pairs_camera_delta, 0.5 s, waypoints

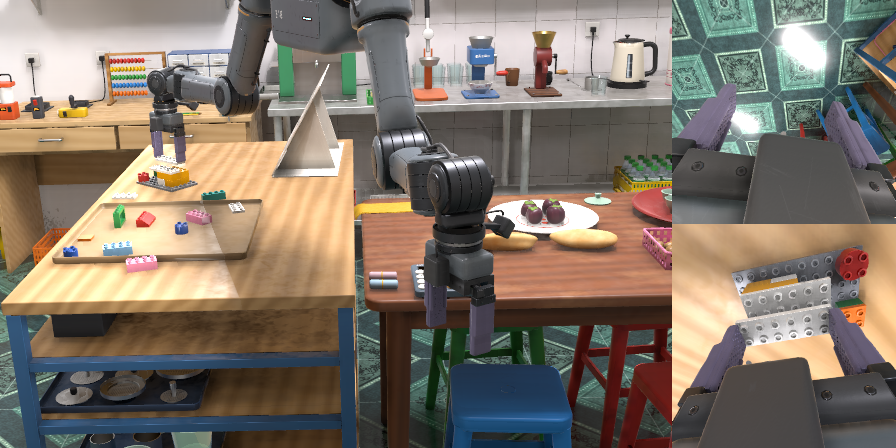R -471 -195 2508, 3 95 31, -75 -19 63, 89. L 167 146 1221, 3 95 31, -46 -27 85, 94. Base. Camera 1527, -3 -95 -31

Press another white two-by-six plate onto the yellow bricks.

R: position x=+6 y=+7 z=+19 rotation rx=+0.2 ry=-0.1 rz=+0.0 grip=-10 | L: position x=+0 y=+0 z=+0 rotation rx=-0.1 ry=+0.0 rz=+0.0 | base forward=+0 left=+0 turn_left=+0.0
